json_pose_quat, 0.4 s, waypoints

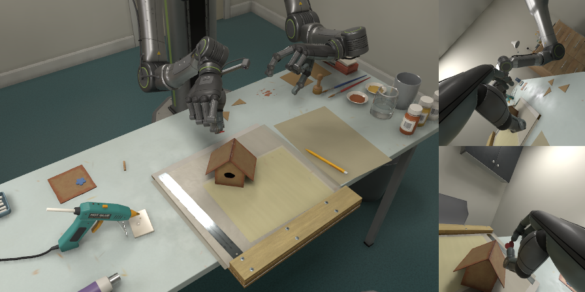R 727 -430 880, 55 -24 -80, 53 -64 55, 9, tips 21 36 128, 21 72 130, 7 53 77, -12 50 68, -26 49 62. L 631 -122 877, 3 -70 -71, 42 65 -63, 90, tips 18 -2 148, 28 -109 150, 7 -109 149, -12 -48 79, -25 -46 71. Camera 1375 -867 1557, -61 42 -68, 57 82 0
{"right": {"position": [0.727, -0.430, 0.880], "rotation": [0.224, 0.879, 0.360, 0.219], "gripper": 0.009, "thumb": [0.021, 0.036, 0.128], "index": [0.021, 0.072, 0.130], "middle": [0.007, 0.053, 0.077], "ring": [-0.012, 0.050, 0.068], "little": [-0.026, 0.049, 0.062]}, "left": {"position": [0.631, -0.122, 0.877], "rotation": [0.094, 0.195, 0.904, -0.369], "gripper": 0.090, "thumb": [0.018, -0.002, 0.148], "index": [0.028, -0.109, 0.150], "middle": [0.007, -0.109, 0.149], "ring": [-0.012, -0.048, 0.079], "little": [-0.025, -0.046, 0.071]}}

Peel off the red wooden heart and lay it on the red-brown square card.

{"right": {"position": [0.660, -0.528, 0.868], "rotation": [0.294, 0.855, 0.381, 0.195], "gripper": 0.000, "thumb": [0.021, 0.041, 0.126], "index": [0.022, 0.067, 0.128], "ring": [-0.012, 0.051, 0.068], "little": [-0.025, 0.049, 0.062]}, "left": {"position": [0.629, -0.111, 0.887], "rotation": [0.092, 0.196, 0.903, -0.371], "gripper": 0.089, "middle": [0.007, -0.108, 0.150]}}
